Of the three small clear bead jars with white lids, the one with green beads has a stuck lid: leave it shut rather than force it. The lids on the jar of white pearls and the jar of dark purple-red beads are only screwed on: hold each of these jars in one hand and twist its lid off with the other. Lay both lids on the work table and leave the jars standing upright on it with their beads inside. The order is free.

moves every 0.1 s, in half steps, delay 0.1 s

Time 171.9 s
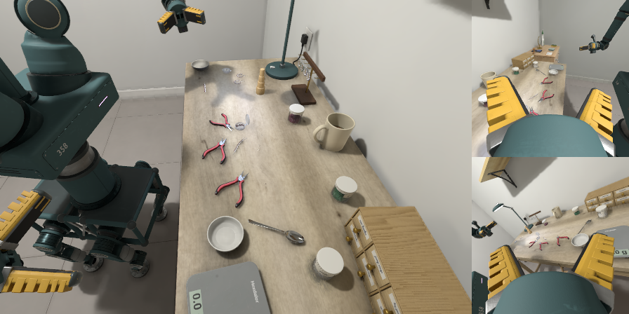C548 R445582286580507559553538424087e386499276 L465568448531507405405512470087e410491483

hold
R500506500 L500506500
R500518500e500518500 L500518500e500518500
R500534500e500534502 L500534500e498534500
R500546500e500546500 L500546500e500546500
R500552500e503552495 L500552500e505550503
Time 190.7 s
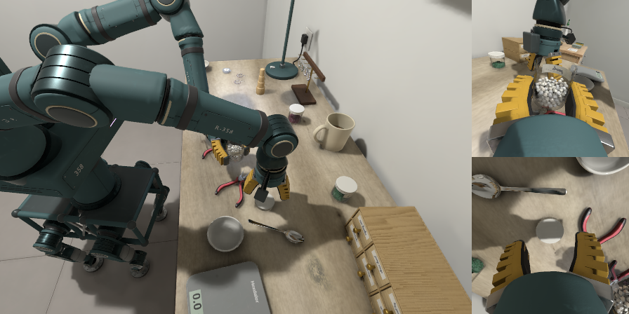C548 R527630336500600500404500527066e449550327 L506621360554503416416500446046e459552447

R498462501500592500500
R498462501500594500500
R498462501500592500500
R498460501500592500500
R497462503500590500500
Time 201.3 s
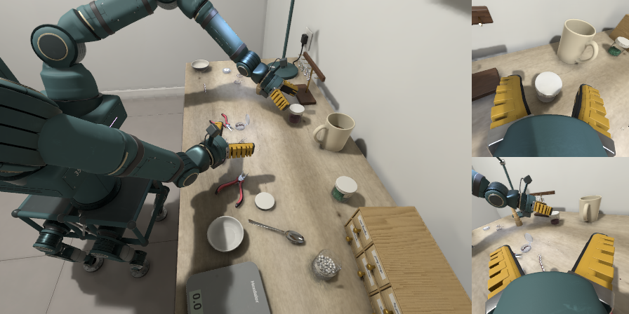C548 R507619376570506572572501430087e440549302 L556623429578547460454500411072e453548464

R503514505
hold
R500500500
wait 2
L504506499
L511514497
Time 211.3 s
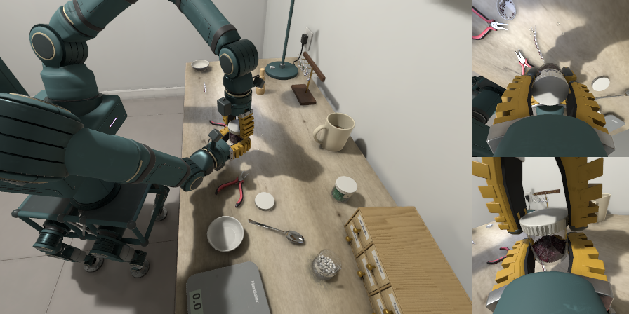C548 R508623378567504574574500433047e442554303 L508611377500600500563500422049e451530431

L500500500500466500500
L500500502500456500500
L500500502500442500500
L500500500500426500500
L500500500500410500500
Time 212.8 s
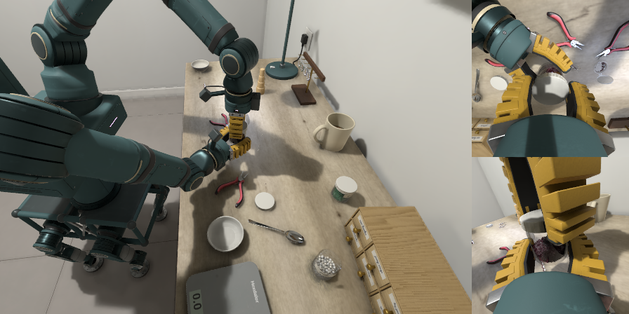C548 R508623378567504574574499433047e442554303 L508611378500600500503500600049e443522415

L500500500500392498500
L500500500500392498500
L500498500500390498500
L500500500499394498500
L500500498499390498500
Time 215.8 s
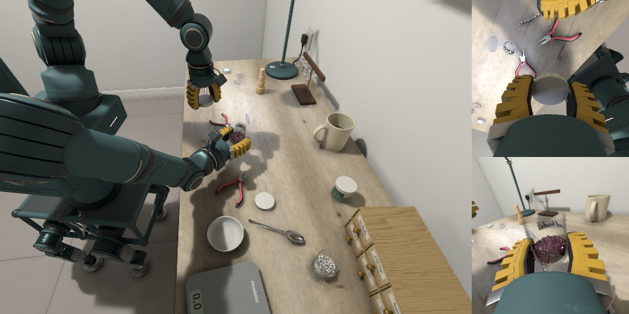C548 R508623378567504574574500433046e442554303 L481608404500600500414500449050e419502410

L482588520500536500500
L494598509500534500500
L498594501500528500500
L500584500500524500500
L500562500500518498500
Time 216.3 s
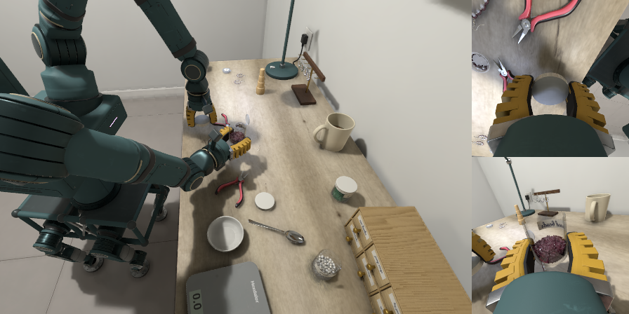C548 R508623378567504574574500433046e442553303 L477633408499600500403499477050e432511413

L500544500500512498500
L500526500500506500500
L500518500498502500515
hold
L500504500
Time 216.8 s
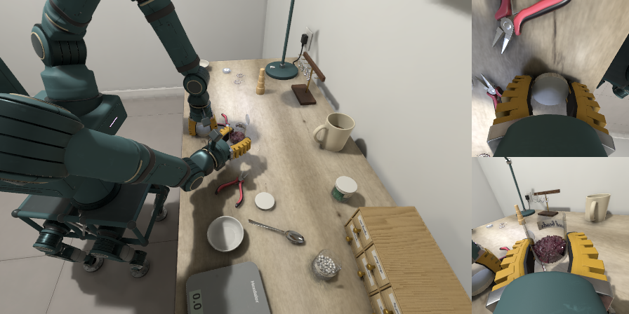C548 R508623378567504574574500433046e442554303 L477642408500600500401500485050e439518412

hold
hold
hold
hold
hold
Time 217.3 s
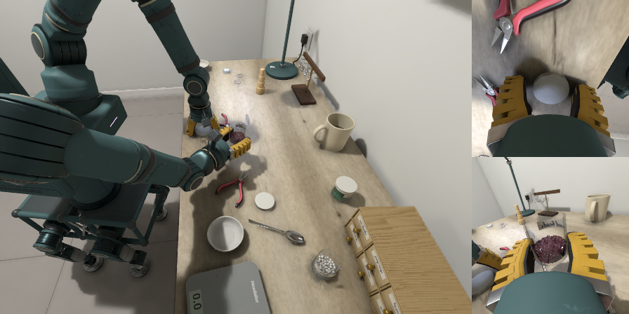C548 R508623378567504574574500433046e442554303 L477642408500600500401500485066e439518412

L500490500
L500478500
L500460500
L500442498498500500500
L505422495496498499500
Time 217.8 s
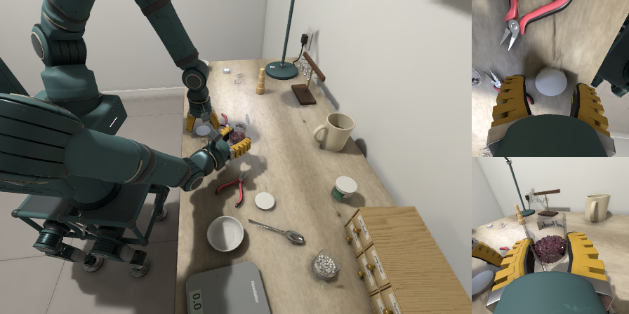C548 R508623378567504574574500433046e442554303 L478636407501600499401500485066e436515413

L508408494494498499500
L508402492493498496500
L511402488489498495500
L522406479479494493500
L535422468468492490500
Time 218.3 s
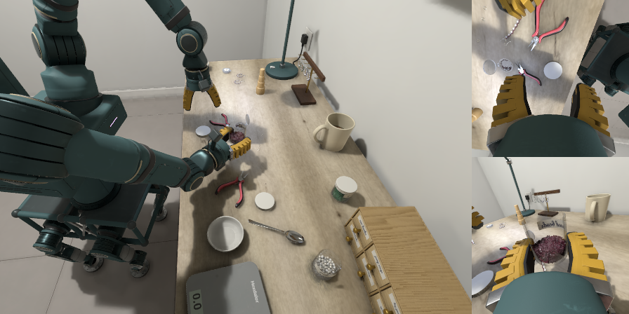C548 R508623378567503574574500433046e442554303 L480610405505599491402503482066e422502420

L546448456458490485500
L552470449451488483500
L555488446446488484500
L557498449446488484500
L554504450448488485500
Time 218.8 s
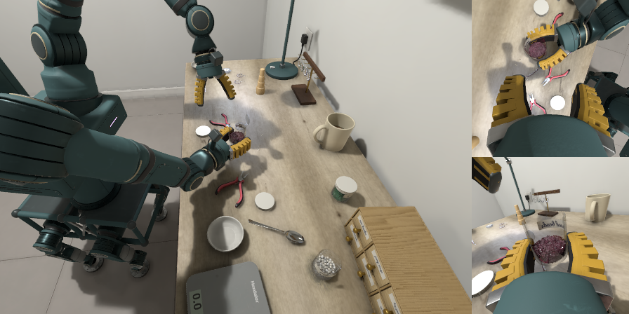C548 R508623378567504574574500433046e442553303 L493599392520585452405506470066e422501437

L552506449448490485500
L550516449448492487500
L547530454451492489500
L533542467463494492500
L518550480477496494475
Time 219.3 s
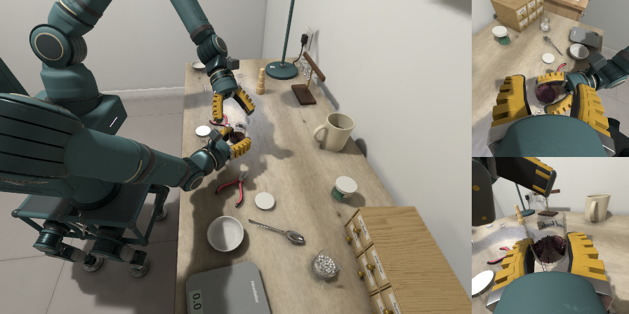C548 R508623378567504574574500433046e442553303 L507604379534553422408501461066e439521457

L505542489
L501530496
L498516500498500500500
hold
hold
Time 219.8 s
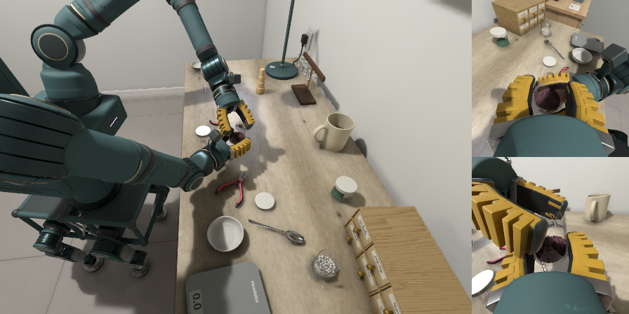C548 R508623378567504574574500433047e442554303 L508612377536547419409500460046e446536465

L500504500501500502494
hold
L498504500500500500500
hold
hold
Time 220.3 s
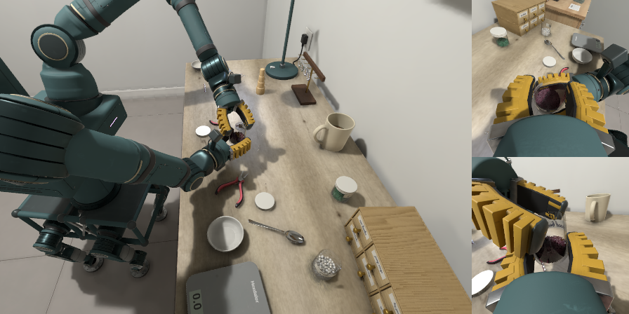C548 R508623378567504574574500433047e442554303 L508612377536547419409500460046e446536465

hold
hold
hold
R500498500500500500539
hold
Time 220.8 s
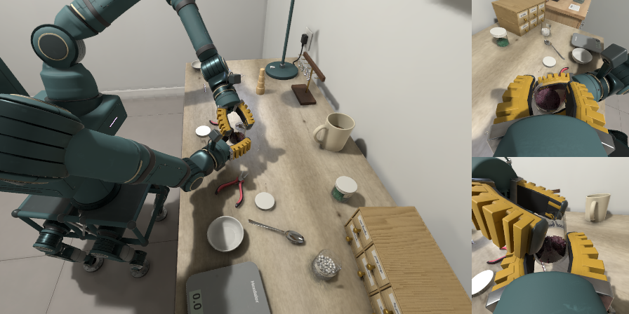C548 R508623378567504574574500433047e442554303 L508612377536546419409500460046e447536465

hold
hold
L500502500
hold
hold
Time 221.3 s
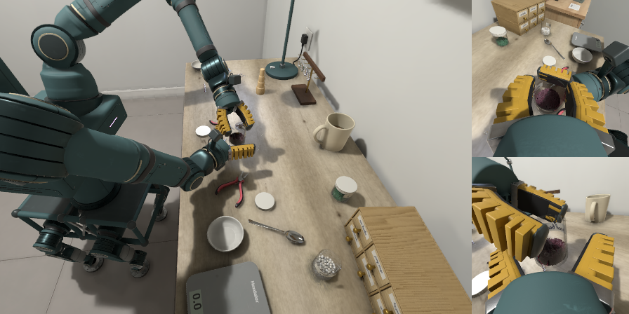C548 R508622378567503574574500433087e442553303 L508612377536547419409500460046e447536465

hold
hold
L503500503
L508500510500496500500
L519500521500492500500
L531500533500488500500
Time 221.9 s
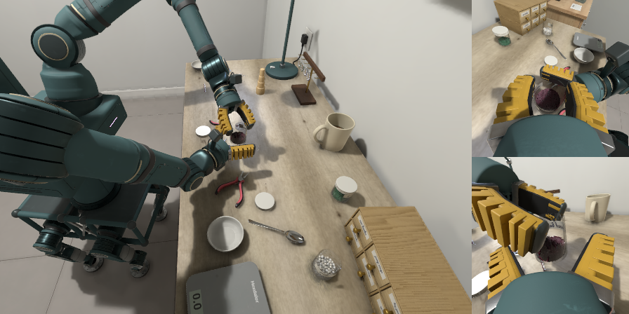C548 R508623378567504574574500433087e442553303 L509612378537547420409500458046e447536466

L545502543500486500500
L553506549500482500500
L560512555500478500500
L566514558500478500500
L569516559500476500500
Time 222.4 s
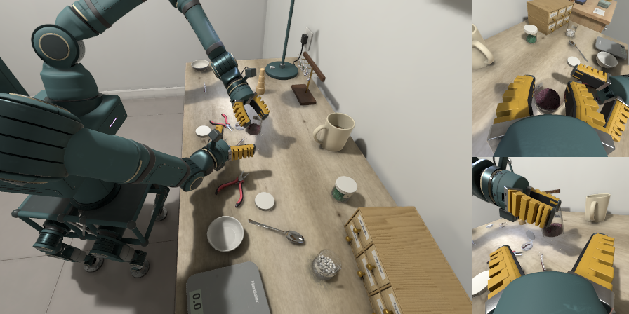C548 R508623378567504574574500433087e442553303 L523614391550547427417500444046e447539469

L568518557500476500500
L569520559500476500500
L571518562500476500500
L571518562500476500500
L569518559500476498500
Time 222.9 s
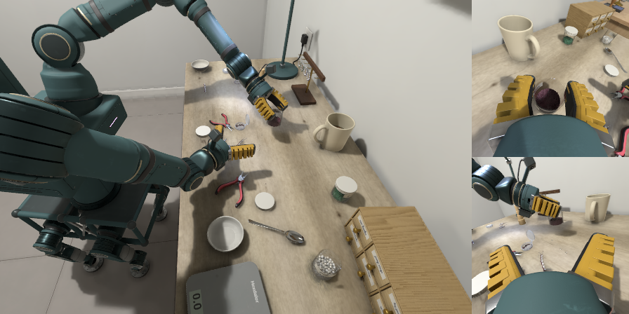C548 R508623378567504574574500433087e442553303 L542619408564547440432499427046e450547470

L570520557502476499500
L569522559500476500500
L561524551500478500500
L551530544500480500500
L536530530500484500500
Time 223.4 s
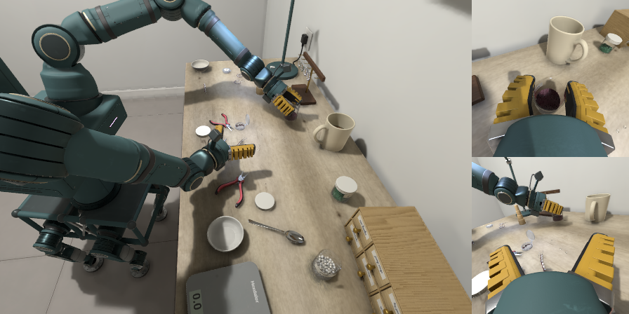C548 R508623378567504574574500433087e442553303 L559626422576547454448500414046e454557468

L520528518500488500500
L511522507
L504516501500498500519
L500512500
hold
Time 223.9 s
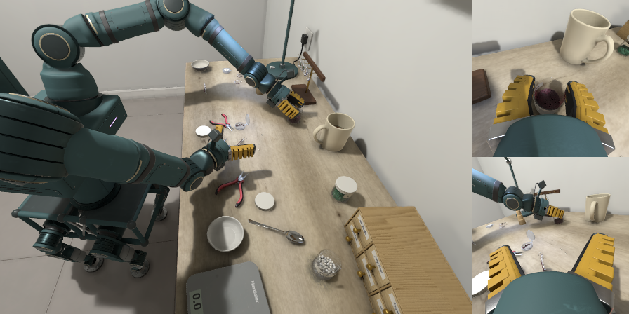C548 R508623378567504574574500433087e442553303 L563631426579547460455500411047e456564466

hold
hold
hold
hold
hold
R501496494 L495494503
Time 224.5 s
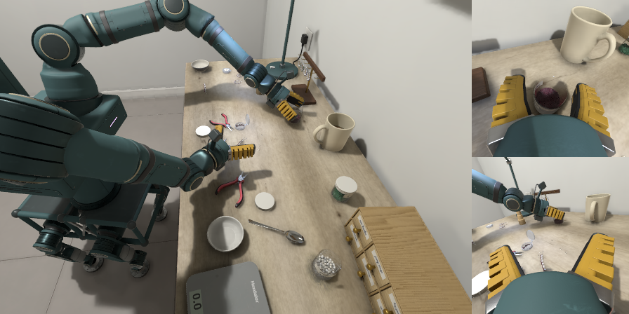C548 R508623378567504574574500433087e442553303 L563632426579547460455500411066e456564466

R502492486 L490486506
R503486474 L483474508
R506480462 L472466511
R507472448 L457456516
R507468442 L444456510500500500521
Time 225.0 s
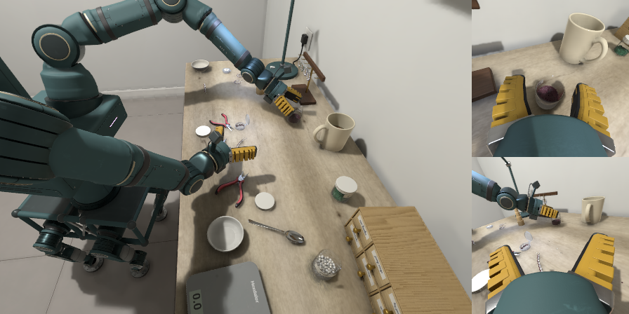C548 R509620372567504574574500433087e440551300 L559627428579547460455500411066e454556468

R508470444 L434468493
R507478456 L430486474
R506486470 L438496469
R503490482 L451498473
R502494492 L468498481
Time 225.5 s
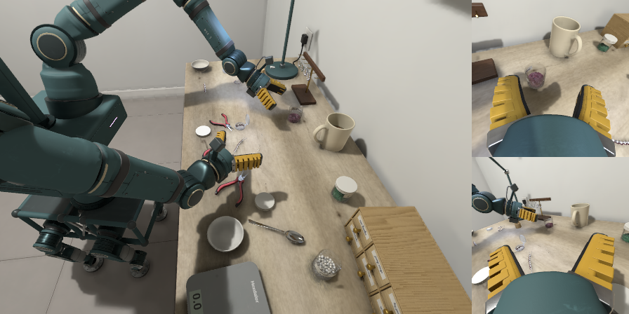C548 R511613360567504574574500433087e434545295 L542620425579547460455500411085e448537463

L482500489
L491500494
hold
hold
hold
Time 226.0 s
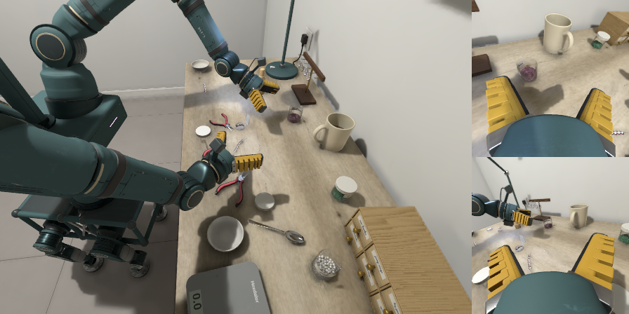C548 R511612358567504574574500433087e433544295 L537620422579547460455500411087e447533461

hold
hold
hold
hold
hold
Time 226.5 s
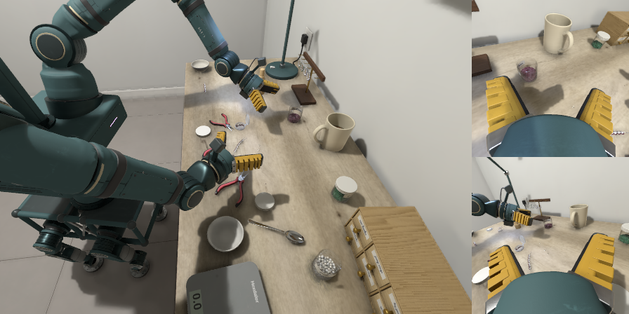C548 R511612359567504574574500433087e433544295 L537620422579547460455500411087e447533461

hold
hold
hold
hold
hold
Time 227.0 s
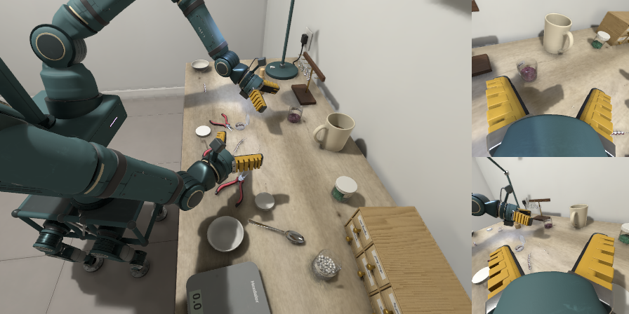C548 R511612359567504574574500433087e433544295 L537620422579547460455500411087e447533461

done
